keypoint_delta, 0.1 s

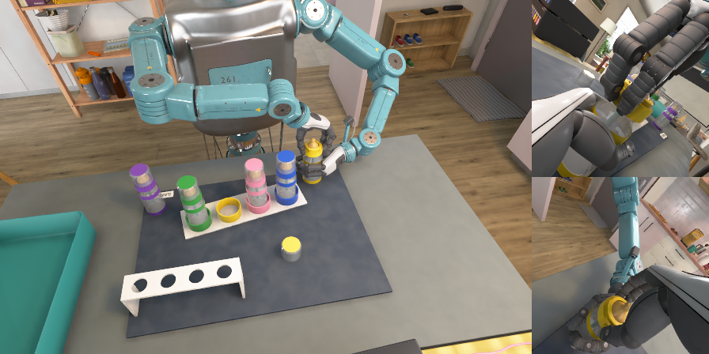R 103 604 688, -1 100 0, 93 1 38, 43, tips 15 17 124, 22 75 125, 4 75 125. L 63 665 691, -97 15 20, 20 0 98, 4, tips 15 -30 120, 22 -54 122, 4 -44 119. Base. Camera 734, -3 72 69, 100 5 0

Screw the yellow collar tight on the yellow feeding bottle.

R500501499512499523491499478t503538488i498474492m500485495 L499500501500501495502501503t505467487i498517492m501504498 B500500500
